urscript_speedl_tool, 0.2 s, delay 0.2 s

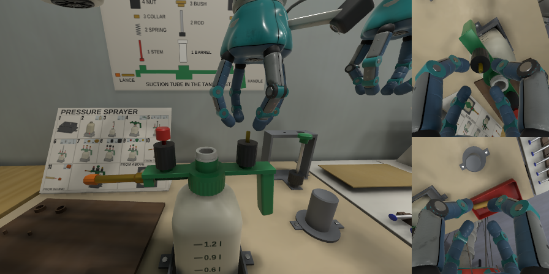R 288 -8 249, 0 100 -1, 32 -1 -95, 29, tips 0 -21 123, 21 0 123, 0 21 123, -21 0 123. L 61 35 207, -1 100 0, 24 0 -97, 40, tips 0 27 123, 26 0 123, 0 -26 123, -26 0 123. Base. Head 22 17. Camera 321, 0 30 95, 100 0 0

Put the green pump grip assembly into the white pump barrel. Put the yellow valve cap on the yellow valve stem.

speedl(in_tool([0.000, 0.000, 0.000, 0.00, 0.00, 0.00]), a=5) # right
rq_move(196) # right
set_thumb([0.000, 0.000, 0.000]) # right
set_index([0.000, 0.000, 0.000]) # right
set_middle([0.000, 0.000, 0.000]) # right
set_ring([0.000, 0.000, 0.000]) # right
speedl(in_tool([-0.097, -0.039, -0.037, -0.01, 0.00, -0.14]), a=5) # left
rq_move(176) # left
set_thumb([0.000, 0.000, 0.000]) # left
set_index([0.000, 0.000, 0.000]) # left
set_middle([0.000, 0.000, 0.000]) # left
set_ring([0.000, 0.000, 0.000]) # left
set_base([0.000, 0.000, 0.00])
set_head([0.00, 0.00])
